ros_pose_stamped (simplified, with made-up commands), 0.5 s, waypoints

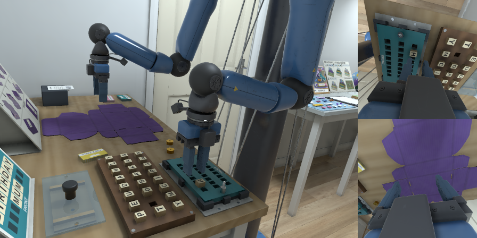R 475 -283 112, 0 0 -100, 0 -100 0, 94. L 346 221 51, 0 0 -100, 100 2 0, 29. Base. Camera 663 676 369, -47 -82 -33, -88 46 9
right_pose: {position: {x: 0.4747, y: -0.2831, z: 0.1118}, orientation: {x: -1.000, y: 0.000, z: -0.001, w: 0.000}}
right_gripper: {position: 0.0940}
left_pose: {position: {x: 0.3458, y: 0.2206, z: 0.0513}, orientation: {x: -0.700, y: -0.714, z: -0.003, w: 0.000}}
left_gripper: {position: 0.0290}
base: {forward: 0.0000, left: 0.0000, turn_left: 0.000}

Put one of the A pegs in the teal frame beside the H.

right_pose: {position: {x: 0.4754, y: -0.2831, z: 0.1113}, orientation: {x: -1.000, y: 0.000, z: -0.001, w: 0.000}}
left_pose: {position: {x: 0.5113, y: 0.1395, z: 0.0504}, orientation: {x: -0.700, y: -0.714, z: -0.001, w: -0.001}}
